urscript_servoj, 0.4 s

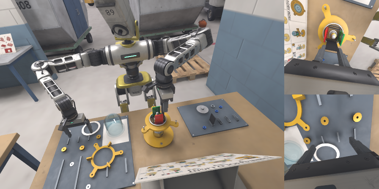R joints 107 75 -124 112 -95 67 -143, 395 -358 51, 9 1 -100, 1 -100 -1, 110. L joints 115 28 -108 90 -68 84 -32, 467 109 212, -1 0 -100, -100 0 1, 39. Torso joints 369. Base. Camera 928 -25 676, -78 6 -63, 16 98 -10
servoj([1.8617, 1.3017, -2.1695, 1.9467, -1.6625, 1.1686, -2.5005]) # right
rq_move(0) # right
servoj([1.9995, 0.4810, -1.8858, 1.5774, -1.1878, 1.4723, -0.5591]) # left
rq_move(165) # left
set_torso([0.369])
set_base([0.000, 0.000, 0.0000])

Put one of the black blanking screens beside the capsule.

servoj([1.8620, 1.3023, -2.1693, 1.9476, -1.6627, 1.1689, -2.5000]) # right
servoj([2.0033, 0.5084, -1.8938, 1.6375, -1.2303, 1.4258, -0.5265]) # left
rq_move(255) # left
set_base([0.000, 0.000, -0.0003])
